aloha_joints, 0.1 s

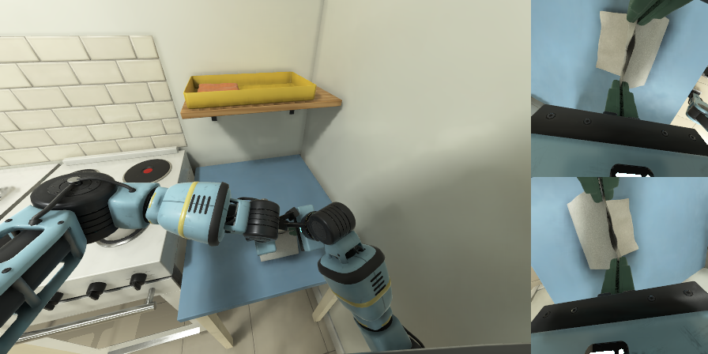R joints 34 5 -22 121 12 -101 -74, 471 -107 908, 47 23 -85, 84 16 51, 2. L joints 101 12 -102 105 57 -81 18, 453 -10 910, 39 -1 -92, -91 -16 -38, 2. Torso joints 471. Base. Head -3 40. Camera 154 -4 1401, 76 -4 -64, -5 -100 0
[1.767, 0.214, -1.786, 1.839, 0.988, -1.410, 0.320, 0.02, 0.585, 0.092, -0.386, 2.107, 0.213, -1.760, -1.291, 0.02, 0.471, 0.000, 0.000, 0.000, -0.048, 0.700]

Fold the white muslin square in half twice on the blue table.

[1.748, 0.228, -1.754, 1.713, 1.091, -1.348, 0.173, 0.00, 0.686, 0.058, -0.377, 1.955, 0.250, -1.821, -1.294, 0.00, 0.471, 0.000, 0.000, 0.000, -0.047, 0.700]
